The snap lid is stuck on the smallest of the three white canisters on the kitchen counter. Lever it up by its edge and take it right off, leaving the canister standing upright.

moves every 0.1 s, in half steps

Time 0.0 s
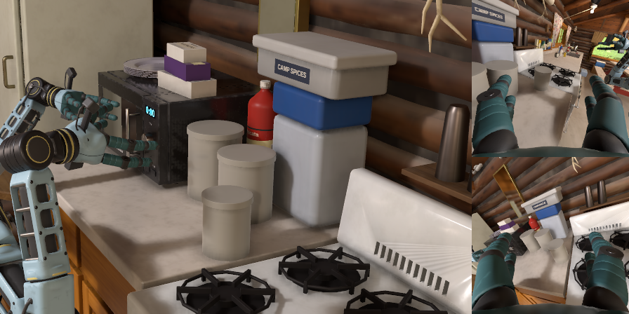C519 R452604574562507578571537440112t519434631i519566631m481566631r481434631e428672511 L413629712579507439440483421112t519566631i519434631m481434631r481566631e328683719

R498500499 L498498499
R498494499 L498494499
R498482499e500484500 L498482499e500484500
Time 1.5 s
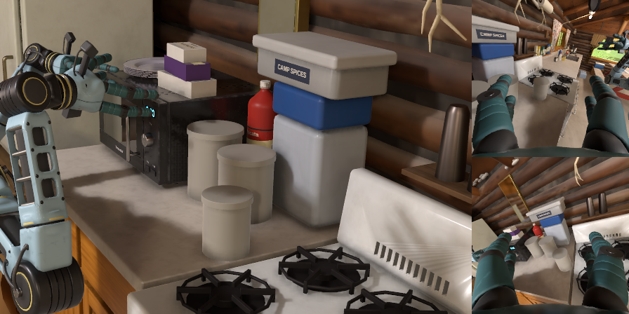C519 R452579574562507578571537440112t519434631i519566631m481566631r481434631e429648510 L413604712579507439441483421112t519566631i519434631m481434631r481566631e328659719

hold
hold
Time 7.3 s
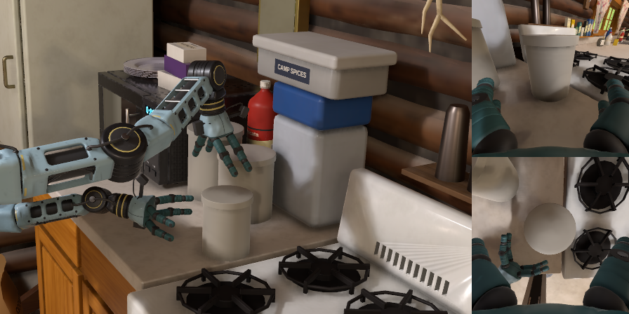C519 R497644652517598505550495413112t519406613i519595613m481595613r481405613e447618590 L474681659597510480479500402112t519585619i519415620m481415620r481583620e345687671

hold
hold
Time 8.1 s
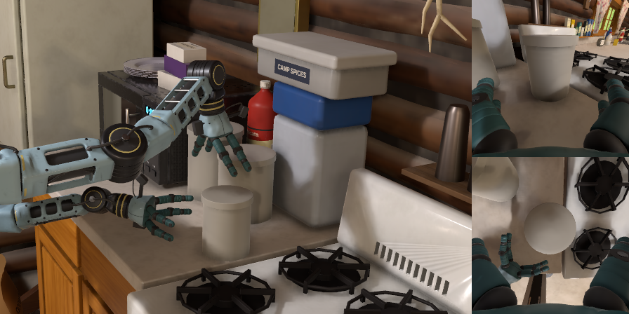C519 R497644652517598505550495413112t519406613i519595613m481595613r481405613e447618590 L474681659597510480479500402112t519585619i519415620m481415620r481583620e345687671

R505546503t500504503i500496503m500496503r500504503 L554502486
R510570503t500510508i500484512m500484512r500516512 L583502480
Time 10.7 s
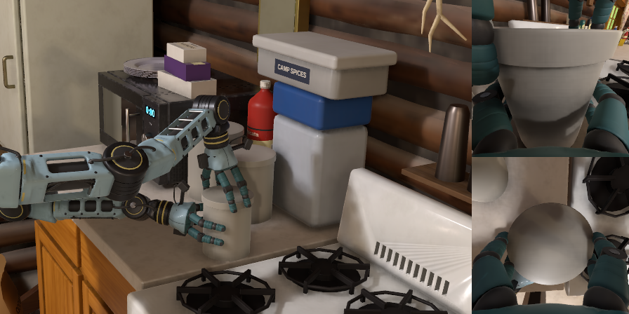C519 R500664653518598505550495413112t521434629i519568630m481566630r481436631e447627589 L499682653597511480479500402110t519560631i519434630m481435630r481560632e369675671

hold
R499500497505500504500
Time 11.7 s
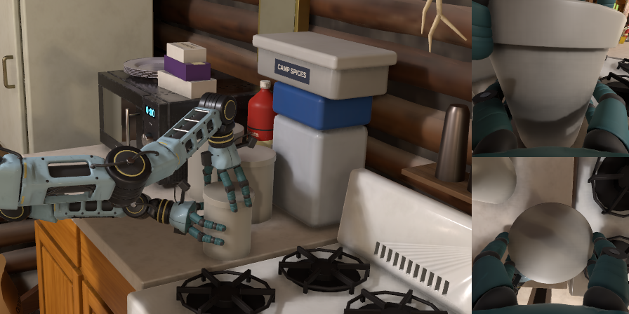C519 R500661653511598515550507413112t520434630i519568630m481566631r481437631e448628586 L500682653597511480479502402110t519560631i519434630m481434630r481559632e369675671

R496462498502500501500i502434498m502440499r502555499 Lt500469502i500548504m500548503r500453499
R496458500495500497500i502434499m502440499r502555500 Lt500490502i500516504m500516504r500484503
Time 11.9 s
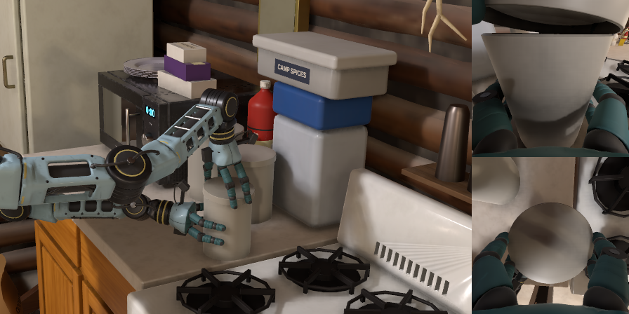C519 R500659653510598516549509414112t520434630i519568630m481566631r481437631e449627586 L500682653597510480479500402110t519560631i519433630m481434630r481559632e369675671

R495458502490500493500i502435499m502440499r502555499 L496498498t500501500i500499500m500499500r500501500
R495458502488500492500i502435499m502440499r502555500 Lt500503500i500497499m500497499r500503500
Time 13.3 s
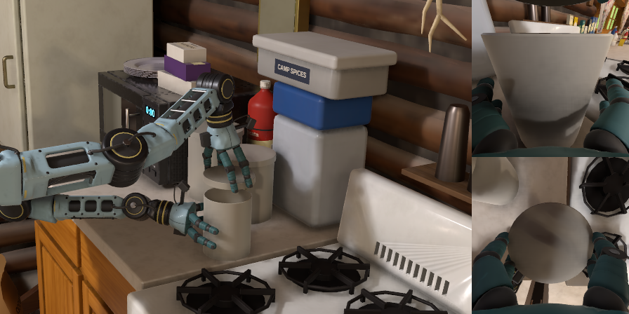C519 R500651653515599509550500413112t520434630i519568630m481565631r481437631e447620591 L500682653597510480479500402112t519584620i519415619m481417620r481585619e369675671

Ri503433498m503440499r503554500
Rt497537504i503433498m503440499r503554500
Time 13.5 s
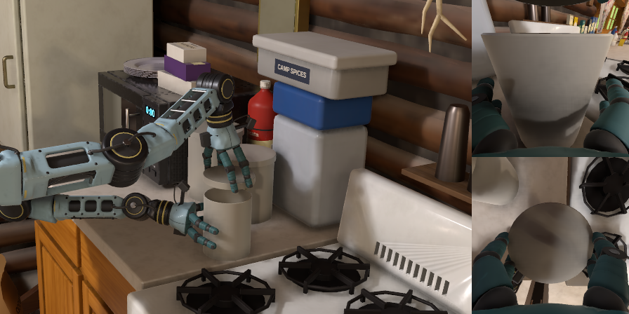C519 R500651653515599509550500413112t520434630i519568630m481565631r481437631e447620591 L500682653597510480479500402112t519584620i519415619m481416620r481585619e369675671

Ri503434498m503440499r503554500
Ri503434498m503440499r503554500
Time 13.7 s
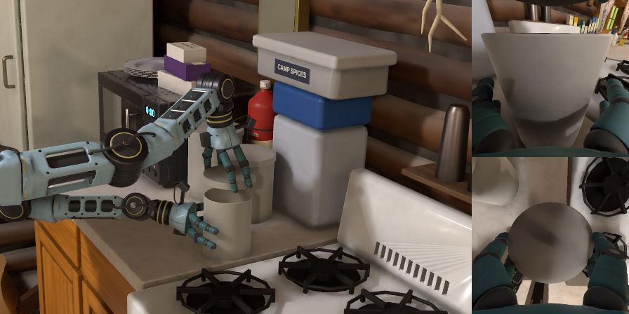C519 R500651653515599509550500413112t519434629i519568630m481565631r481437631e447620591 L500682653597510480479500402112t519584620i519415619m481415619r481585619e369675671

Ri503433498m503440499r503554500
R490500497i503433498m503440499r503554500 L481496502
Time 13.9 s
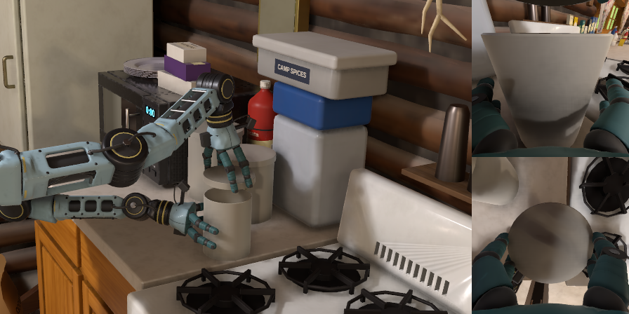C519 R500651653515599509550500413112t519434629i519568630m481565631r481437631e447620591 L500682653597510480479500402112t519584620i519415619m481415619r481585619e369675671

R479500497i503433498m503440499r503554500 L454494507
R468500493i503433498m503440499r503554500 L419490516
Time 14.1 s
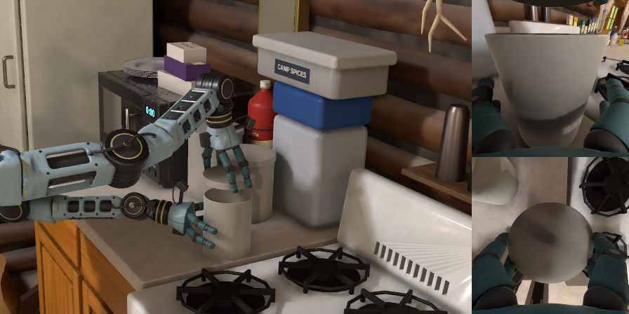C519 R500651653515599509550500413112t519434629i519568630m481565631r481437631e447621590 L498682654597511479479500402112t519584620i519415619m481415619r481585619e367677671

R453502491i503433498m503440499r503554500 L388486523
R442502487i503433498m503440499r503554500 L370482534500502500500e384556510
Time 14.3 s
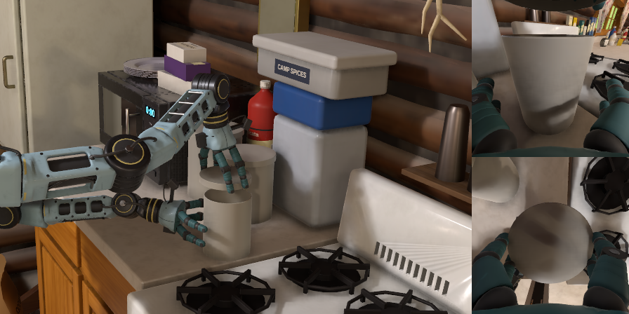C519 R497651652515598509550500413112t519434629i519568630m481565631r481437631e448623588 L491682655597511479479500402112t519584620i519415619m481415619r481585619e360681670

R431504486i503433498m503440499r503554500e515534460 L364480547501504503500
R421504484i503433498m503440499r503553500e517524452 L366476559502506505500
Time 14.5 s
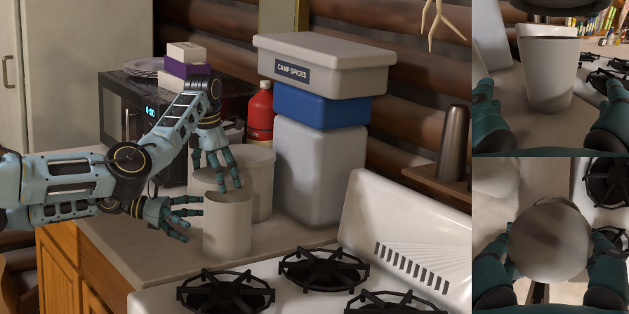C519 R492651651515598509550500413112t519434629i519568630m481565631r481437631e449627584 L481680658597511479479500402112t519584620i519415619m481415619r481585619e351685671

R411506481i503432498m503440499r503553500e517516446 L371472573502510510500
R400510478i503432498m503440499r503553500e518504440 L378468581503512512500
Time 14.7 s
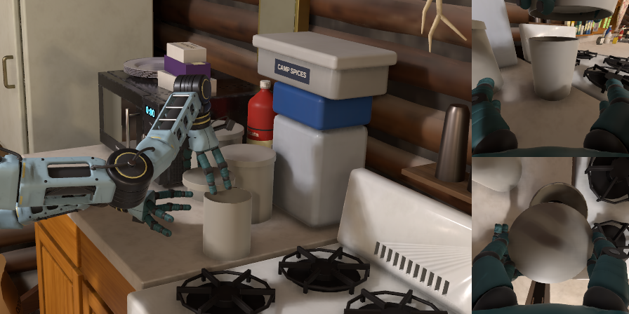C519 R487652650516598509550500413112t519434629i519568630m481565631r481437631e451628580 L471679663597514478478500403112t519584620i519415619m481415619r481585619e343687675

R390516475i503432498m503440499r503553500e517496437 L385466586504514515500
R383530474i503432498m503441499r503553500e516486435 L395466587506514516500
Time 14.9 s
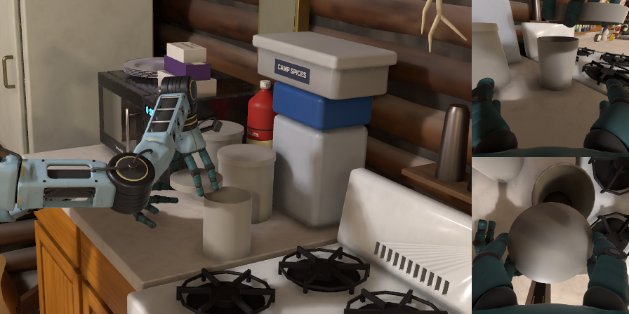C519 R479653649516598509550500413112t519434629i519568630m481565631r481437631e452628575 L462676670595517475475500403112t519584620i519415619m481415619r481585619e335686682

R383554474i503432497m503441499r503553500e513488437 L406468583506514514500
R400582476i503432497m503441499r503553500e508508448 L418472573505514513500
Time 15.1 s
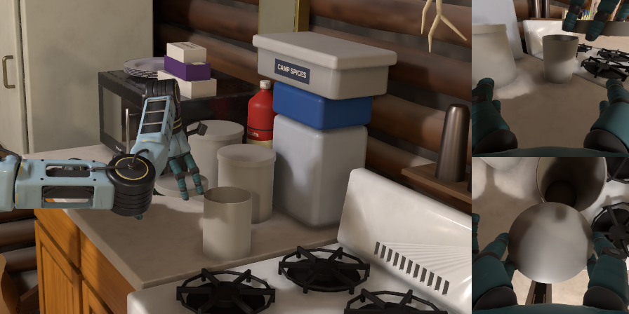C519 R470655647517598509550500413112t519434629i519568630m481565631r481437631e453627570 L455674676594522472472500404112t519584620i519415619m481415619r481585619e329684690

R427610480i503432497m503441499r503553500e502528459 L429474563504512511500
R455626487i503433498m503441499r503553500e497548474 L448480548502510510500
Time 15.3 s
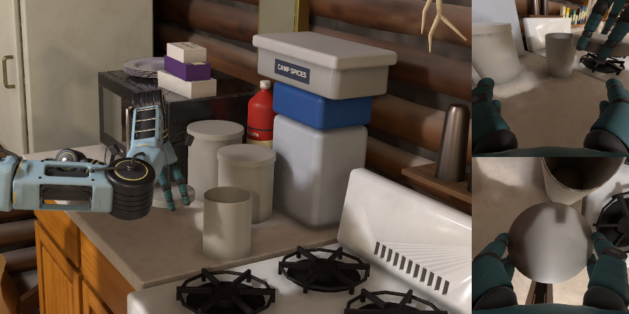C519 R464662645516598509550500413112t519433629i519568630m481565631r481437631e454629567 L449672681592525469468500405112t519584620i519415619m481415619r481585619e325681696

R477630493i503433498m503441499r503553500e494552481 L467486531
R488622497i503432497m503441499r503553500
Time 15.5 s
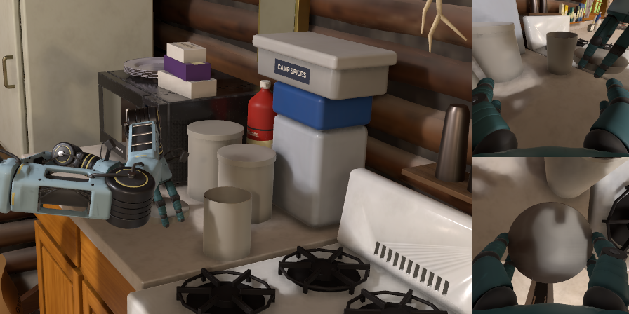C519 R462673645515598509550500413112t519433629i519568630m481565631r481437631e454633565 L445671685591527468467500406112t519584620i519415619m481415619r481585619e322678699

R495610497i503432497m503441499r503553500
R495596496i503432497m503441499r503553500
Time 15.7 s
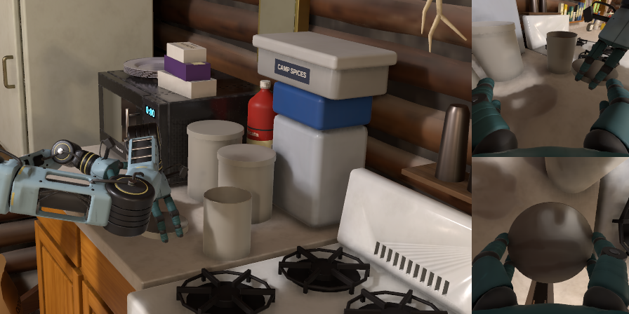C519 R461682645515599508550500413112t519433629i519568630m481565631r481437631e453636564 L445671685590528467466500406112t519584620i519415619m481415619r481585619e322678700

R497582496i503432497m503441499r504553500
R497566496i503432497m503441499r504553500
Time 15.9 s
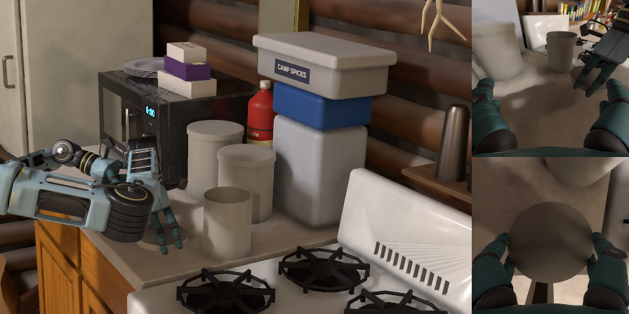C519 R461688645515599509550500413112t519433629i519568630m481565631r481437631e452639564 L445671685590528467466500406112t519584620i519415619m481415619r481585619e322677700

R499552497i503432497m503442499r504553500
R498534499i503432497m503442499r504552500
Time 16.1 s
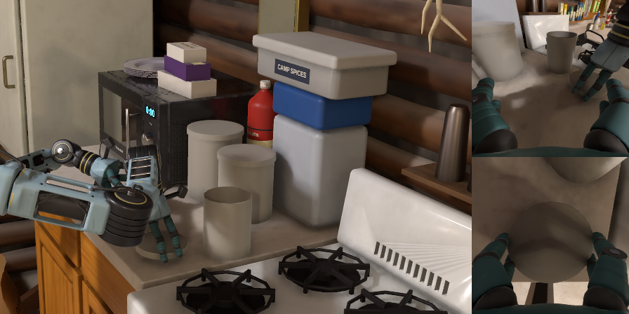C519 R461693645515599509550500413112t519433629i519568630m481565631r481437631e452641563 L445671685590528467466500406112t519584620i519415619m481415619r481585619e322677700

Ri503431497m504442499r504552500
R498508499i503431497m504442499r504552501
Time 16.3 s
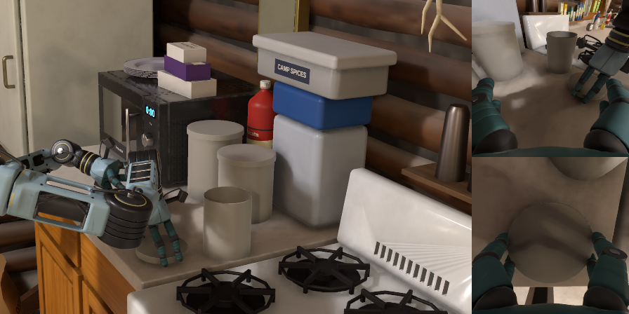C519 R461695645515599509550500413112t519433629i519568630m481565631r481437631e452642563 L445671685590528467466500406112t519584620i519415619m481415619r481585619e322677700

Ri503431497m504442499r504552501
Ri503432497m504442499r504552500
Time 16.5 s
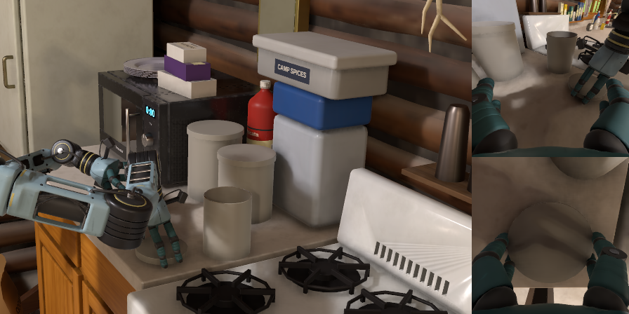C519 R461695645515599509550500413112t519433629i519567630m481565631r481437631e452642563 L445671685590528467466500406112t519584620i519415619m481415619r481585619e322677700

Ri503432497m504442499r504552500
Ri503432497m504442499r504552501
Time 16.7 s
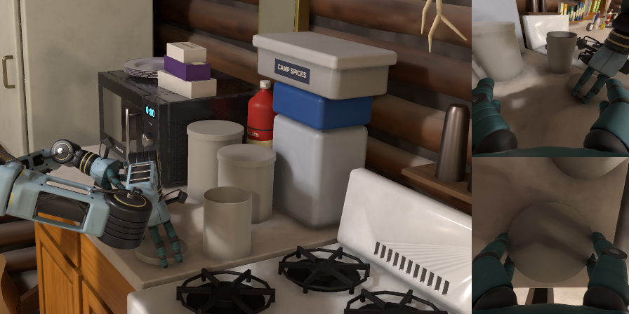C519 R461695645515599509550500413112t519433629i519567630m481565631r481437631e452642563 L445671685590528467466500406112t519584620i519415619m481415619r481585619e322677700

Ri503431497m504442499r504552501
Ri503431497m504442500r504552501
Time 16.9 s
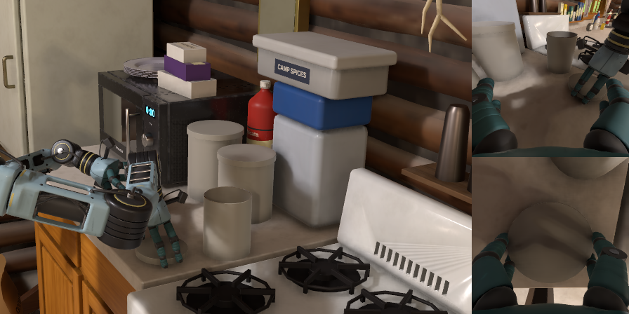C519 R461695645515599509550500413112t519433629i519567630m481565631r481437631e452642563 L445671685590528467466500406112t519584620i519415619m481415619r481585619e322677700

R499500497i503431497m504442499r504552501 L499500497
Ri503432497m504442499r504552501
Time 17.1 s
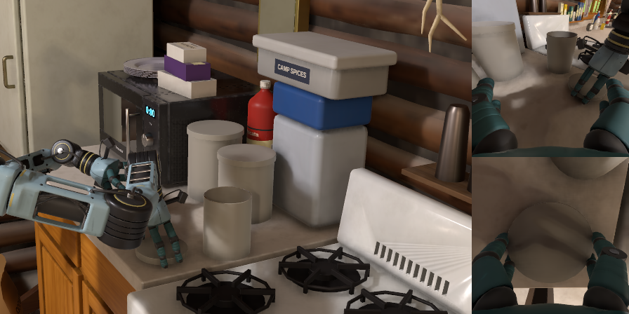C519 R461695645515599509550500413112t519433629i519567630m481565631r481436631e452642563 L445671685590528467466500406112t519584620i519415619m481415619r481585619e322677700

Ri504432497m504442499r504552501
Ri504432497m504443499r504552501
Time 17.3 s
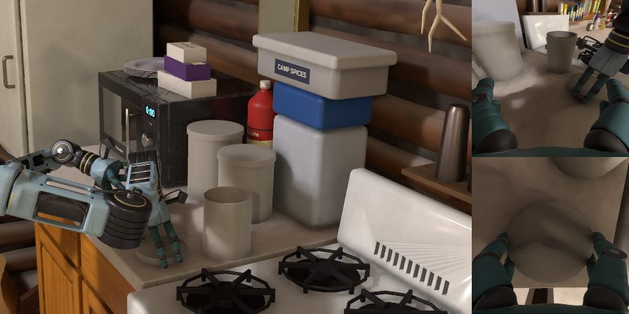C519 R461696645515599509550500413112t519433629i519567630m481564631r481436631e452642563 L445671685590528467466500406112t519584620i519415619m481415619r481585619e322678700

Ri504431497m504443500r504552501 L499498497
Ri504431497m504443500r504552501
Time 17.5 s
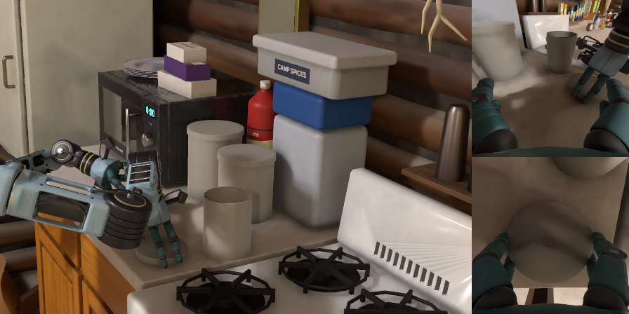C519 R461696645515599509550500413112t519433629i519567630m481564631r481436631e452642563 L445671685590528467466500406112t519584620i519415619m481415619r481585619e322678700

Ri504431497m504443500r504552501
Rt498529505i503448503m503456503r503539503
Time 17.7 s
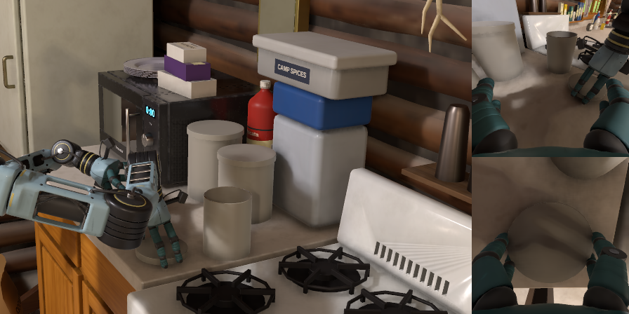C519 R461696645515599509550500413112t519433629i519567630m481564631r481436631e452642563 L445671685590528467466500406112t519584620i519415619m481415619r481585619e322678700

Rt499509503i501483505m501486504r501513503
Rt500499500i500501499m500501500r500499500
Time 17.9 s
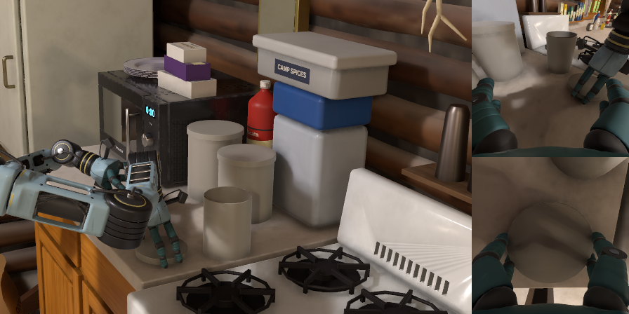C519 R461696645515599509550500413112t519432629i519568630m481565631r481435630e452642563 L445671685590528467466500406112t519584620i519415619m481415619r481585619e322678700

Rt500497500i500503498m500503499r500497500
R499498497t500496499i500505497m500505498r500496499
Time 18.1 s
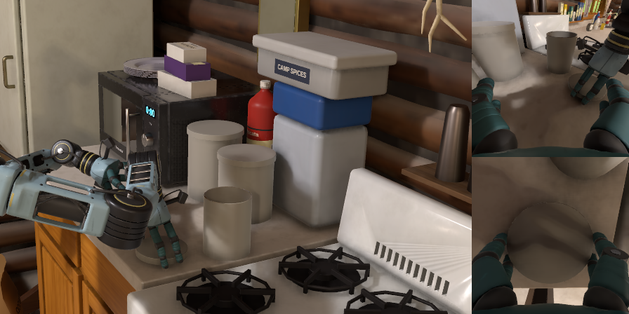C519 R461696645515599509550500413112t519430628i519570629m481567630r481433630e452642563 L445671685590528467466500406112t519584620i519415619m481415619r481585619e322678700

Rt500488493i500515491m500513493r500487493
Rt500491494i500512492m500514491r500489493
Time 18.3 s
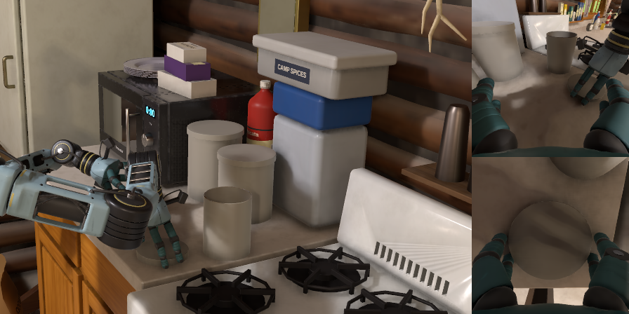C519 R461696645515599509550500413112t519427627i519573627m481570629r481430629e452642563 L445671685590528467466500406112t519584620i519415619m481415619r481585619e322678700

Rt500495497i500505497m500508495r500492495
Ri500498501
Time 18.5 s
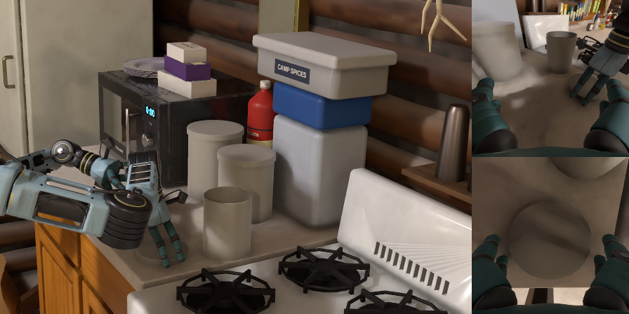C519 R461695644515599509550500413112t519421623i519581622m481579623r481423624e452642563 L445671685590528467466500406112t519584620i519415619m481415619r481585619e322678700

Ri500497502m500499501
hold
